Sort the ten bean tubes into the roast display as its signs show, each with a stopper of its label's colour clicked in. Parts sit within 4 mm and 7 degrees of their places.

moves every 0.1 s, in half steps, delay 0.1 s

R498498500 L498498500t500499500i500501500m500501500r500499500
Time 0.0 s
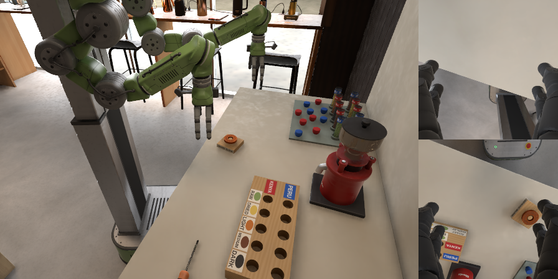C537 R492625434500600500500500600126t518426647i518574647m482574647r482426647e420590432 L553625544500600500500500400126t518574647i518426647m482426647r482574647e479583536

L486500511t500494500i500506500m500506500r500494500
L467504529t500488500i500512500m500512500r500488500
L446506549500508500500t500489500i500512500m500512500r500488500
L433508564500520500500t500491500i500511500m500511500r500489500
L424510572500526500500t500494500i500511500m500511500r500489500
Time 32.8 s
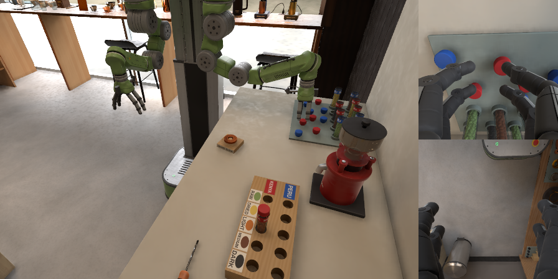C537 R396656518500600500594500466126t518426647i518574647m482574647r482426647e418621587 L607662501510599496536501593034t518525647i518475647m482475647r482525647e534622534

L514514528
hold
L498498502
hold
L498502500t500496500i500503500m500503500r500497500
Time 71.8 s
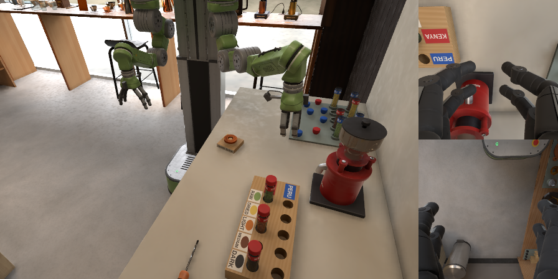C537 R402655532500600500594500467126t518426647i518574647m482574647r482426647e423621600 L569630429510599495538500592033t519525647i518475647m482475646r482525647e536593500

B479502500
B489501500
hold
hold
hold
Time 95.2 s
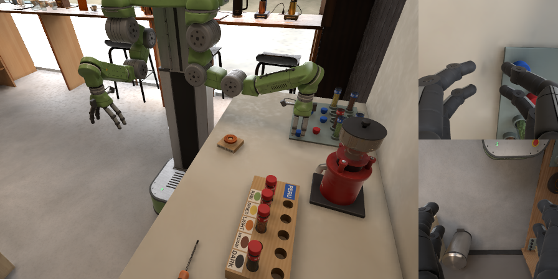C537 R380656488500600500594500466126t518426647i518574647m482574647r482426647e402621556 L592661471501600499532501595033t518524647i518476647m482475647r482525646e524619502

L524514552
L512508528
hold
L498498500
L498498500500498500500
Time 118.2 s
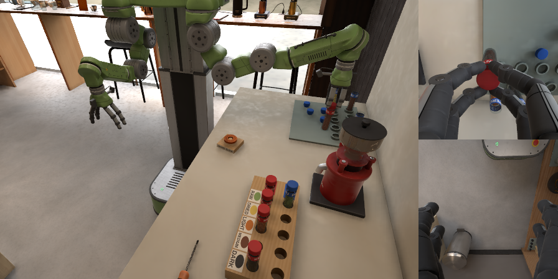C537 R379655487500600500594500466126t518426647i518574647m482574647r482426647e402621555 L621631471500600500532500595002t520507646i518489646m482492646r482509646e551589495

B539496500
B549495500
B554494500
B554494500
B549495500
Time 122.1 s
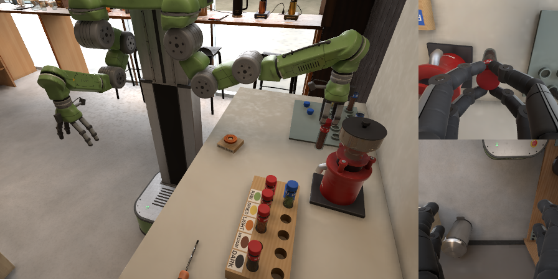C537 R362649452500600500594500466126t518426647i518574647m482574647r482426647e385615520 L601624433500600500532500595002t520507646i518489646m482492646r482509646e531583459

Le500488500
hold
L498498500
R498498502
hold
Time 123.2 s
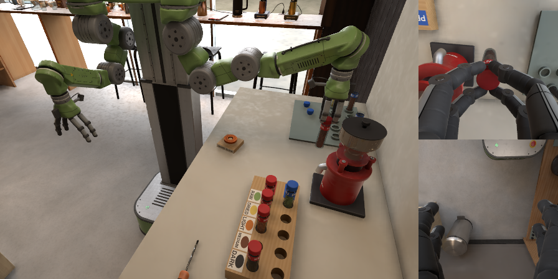C537 R362646452500600500594500466126t518426647i518574647m482574647r482426647e385611520 L600623433501600499532501595002t520507646i518489646m482492646r482509646e530582459

hold
hold
hold
R498492500e500492500 L498492502e502492500
R498478500e500478500 L498476502e502478500
R498464502e500464500 L498460502500500500500e502462500
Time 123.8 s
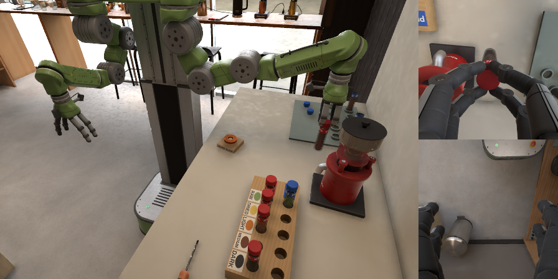C537 R362645452500600500594500466126t518426647i518574647m482574647r482426647e385611520 L599625432500600499532500595002t520507646i518489646m482492646r482509646e530583459

R498458502e500458500 L496454503e502456500
R498462502e500462500 L496460503e502460500
R498474502e500474500 L498472500
hold
hold
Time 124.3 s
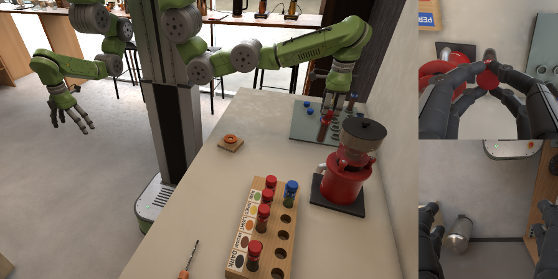C537 R362636452500600500594500466126t518426647i518574647m482574647r482426647e385601520 L599616432500600499532500595002t520507646i518489646m482492646r482509646e530574459

hold
hold
hold
L494470491
L489446476e507468484
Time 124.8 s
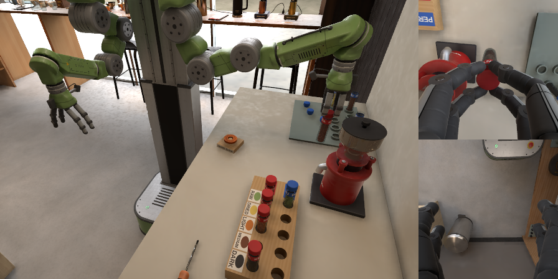C537 R362636452500600500594500466126t518426647i518574647m482574647r482426647e385601520 L599615432500600500532500595002t520507646i518489646m482492646r482509646e530574459

R498500500 L477440455e499468476
L460456440502500502500e488478470
L443476425
L435496415500502500500
L438506408
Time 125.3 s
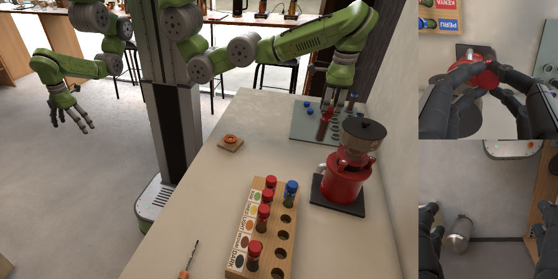C537 R362636452500600500594500466126t518426647i518574647m482574647r482426647e385601520 L590605417500600500532500595002t520507646i518489646m482492646r482509646e527567453

L447508402
L456506396
L460504396498502500500e499502441
L458500396498504500500e499506439
L454500399e495500440
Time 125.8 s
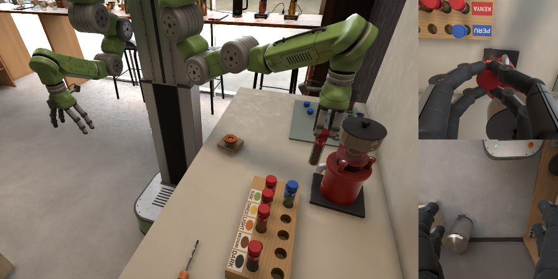C537 R362636452500600500594500466126t518426647i518574647m482574647r482426647e385601520 L577607389500600501534500594002t520507646i518489646m482492646r482509646e522567440

L449502402498502500500e487494441
L441508405e483496444
L438514410498502498500
L435522415498504498500
L432530421
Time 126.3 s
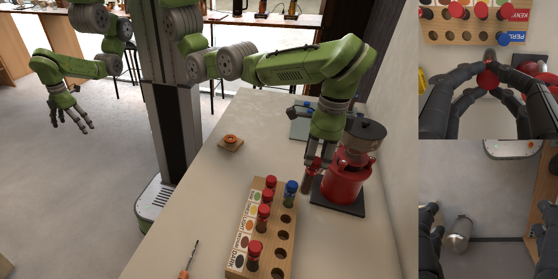C537 R362636451500600500594500466126t518426647i518574647m482574647r482426647e385601520 L563610363500600501536499593002t520507646i518489646m482492646r482509646e519566424

L429538428
L429542438498502500500
L429544448
L432546462498502500500
L434546474
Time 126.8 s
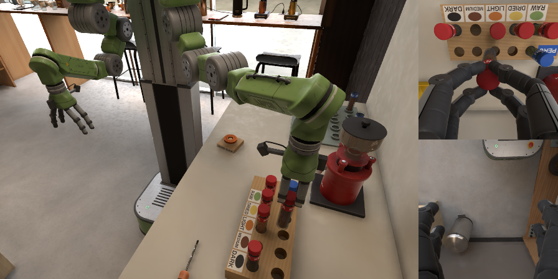C537 R362636451500600500594500466126t518426647i518574647m482574647r482426647e385601520 L544621345500600500538500593002t520507646i518489646m482492646r482509646e510569414

L439544487e467542496
L440540497500502500500e468540504
L451534507e472534512
L462524513e477528517
L478514510e486518511
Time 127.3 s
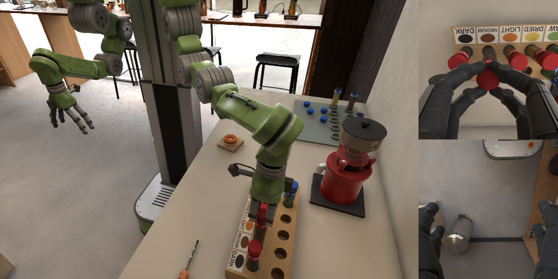C537 R362636451500600500594500466126t518426647i518574647m482574647r482426647e385601520 L529632343500600500539500592002t520507646i518489646m482492646r482509646e502579414

L491502506e494506503
Le500498500
hold
L502498502
L507502495
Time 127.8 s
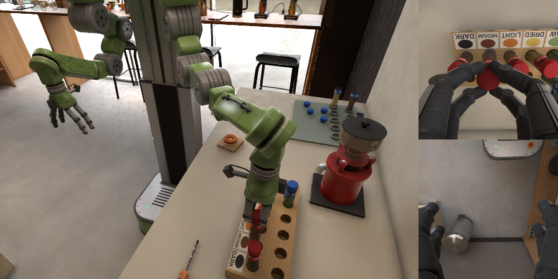C537 R362636451500600500594500466126t518426647i518574647m482574647r482426647e385601520 L528634344500600500539500592002t520507646i518489646m482492646r482509646e500581415

L514506487
L511508492
L504510499
L499514504
L499518504498500498500
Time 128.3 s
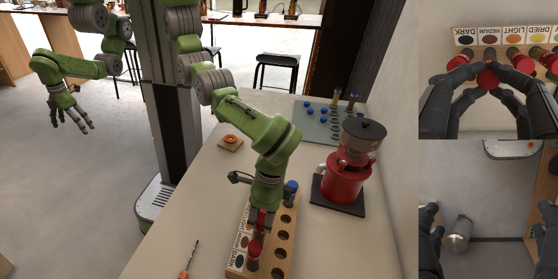C537 R362636451500600500594500466126t518426647i518574647m482574647r482426647e385601520 L530637341500600501539500592002t520507646i518489646m482492646r482509646e502580413

L497524505
L497528507
L499528506
L501524506
L499512504
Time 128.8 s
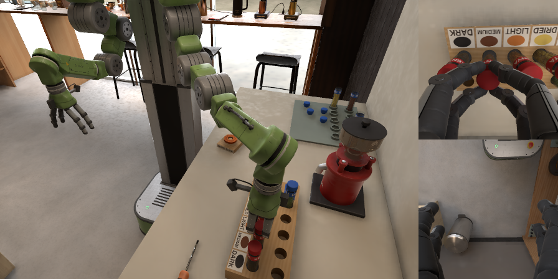C537 R362636451500600500594500466126t518426647i518574647m482574647r482426647e385601520 L530644342500600500539500592002t520507646i518489646m482492646r482509646e501584414

L499502504
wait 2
Lm500516492
Lt499495497i500511495m500509495r500489495
L499504504t499508500i500497499m500495499r500504499
Lt499516500i500488500m500485500r500514500
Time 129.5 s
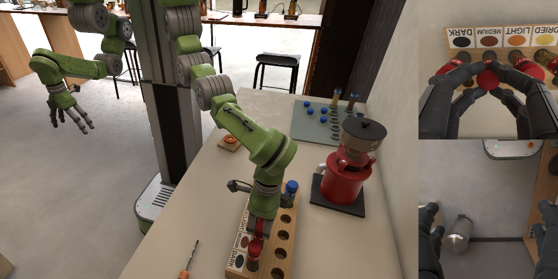C537 R362636452500600500594500466126t518426647i518574647m482574647r482426647e385601520 L530645342500600499539501592002t520508646i518489646m482492646r482509646e501585414

Lt499517501i500485501m500483501r500516500
Lt498513501i500485502m500482502r500515501
Lt499504500i500489501m500486501r500506500
Lt499500500i500497500m500496500r500501500
L498492502i500502500m500502500
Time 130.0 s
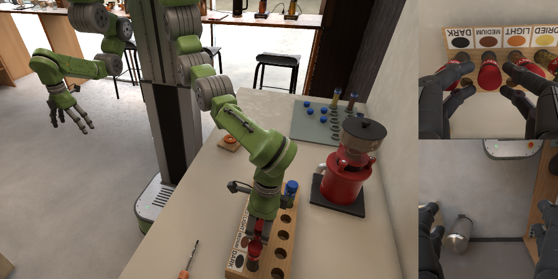C537 R362636451500600500594500466126t518426647i518574647m482574647r482426647e385601520 L530646342500600500539500592037t518526647i518473647m482473646r482526646e501586414

L499476504
L500460510
L512456532
L526458560
L539464584
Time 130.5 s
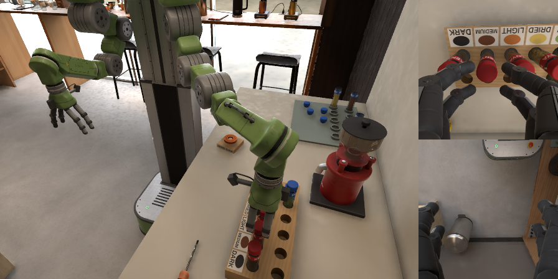C537 R362636451500600500594500466126t518426647i518574647m482574647r482426647e385601520 L531639345500600500539500592034t518525646i518475647m482475646r482525646e502584416

L547468599
L549476605
L549480605
L548484601
L544488593
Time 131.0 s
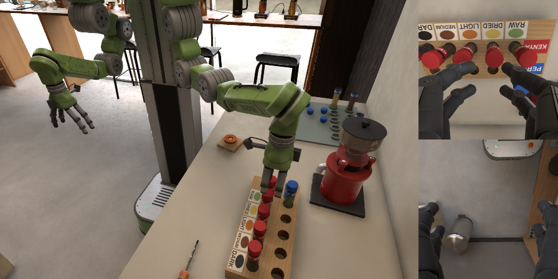C537 R362636452500600500594500466126t518426647i518574647m482574647r482426647e385601520 L543632369500600499539501592033t518525646i518475647m482475646r482525646e504588434

L535492577
L527494558
L515496534
hold
hold
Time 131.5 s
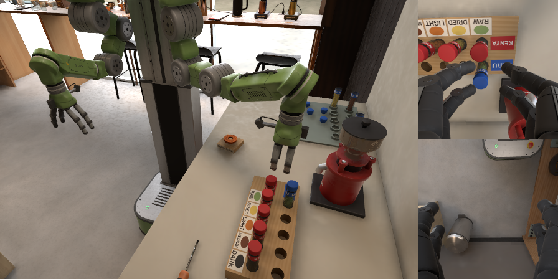C537 R362636452500600500594500466126t518426647i518574647m482574647r482426647e385601520 L551630386500600499539501592033t518525646i518475647m482475646r482525646e504589444

hold
hold
B495500500
B485501500
B474502500
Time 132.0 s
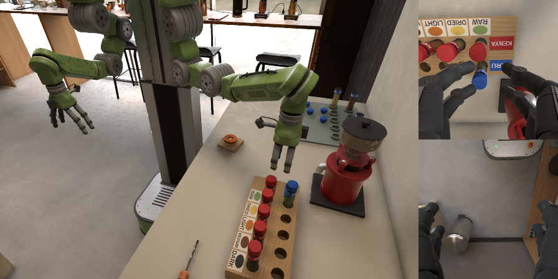C537 R362636452500600500594500466126t518426647i518574647m482574647r482426647e385601520 L551630387500600500539500592033t518525646i518475647m482475646r482525646e505589445

B464502500
B455503500
B447504499
B441504499
B436504500
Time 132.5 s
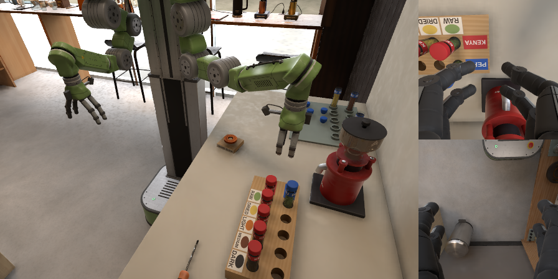C537 R371636471500600500594500466126t518426647i518574647m482574647r482426647e393601539 L560630406500600500539500592033t518525646i518475647m482475646r482525646e513589463

B434504500
B433504499
B433504499
B434504500
B439504500
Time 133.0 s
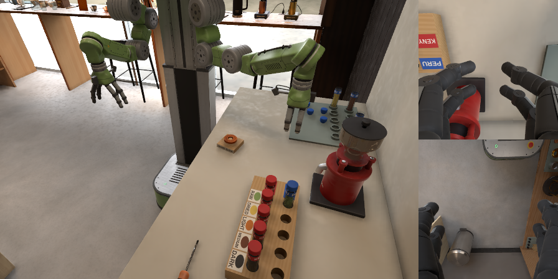C537 R384636503500600500594500466126t518426647i518574647m482574647r482426647e407601571 L573630437500600500539500592033t518525646i518475647m482475646r482525646e527589495

B445504500
B452504500
B460503500
B470502499
B480501499
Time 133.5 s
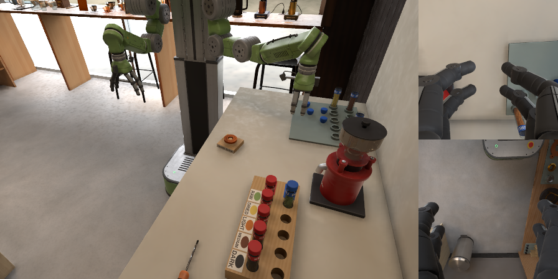C537 R396635530500600500594500466126t518426647i518574647m482574647r482426647e418601597 L585630464500600499539501592033t518525646i518475647m482475646r482525646e538589521

hold
hold
hold
L497500496
hold
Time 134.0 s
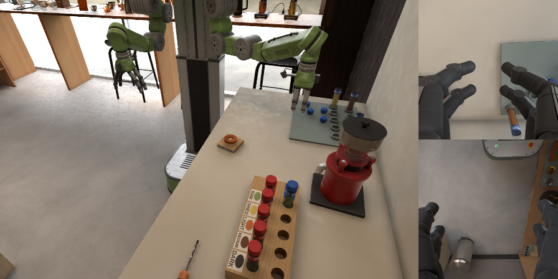C537 R397636534500600500594500466126t518426647i518574647m482574647r482426647e420601602 L586630468500600500539500592033t518525646i518475647m482475646r482525646e540589525

hold
hold
hold
hold
hold
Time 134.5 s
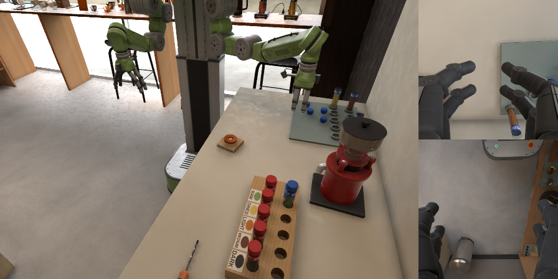C537 R398636534500600500594500466126t518426647i518574647m482574647r482426647e420601602 L587630468500600500539500592033t518525646i518475647m482475646r482525646e540589525

hold
L511508526e499504516
L525518554e500510531
L535528575
L539534586
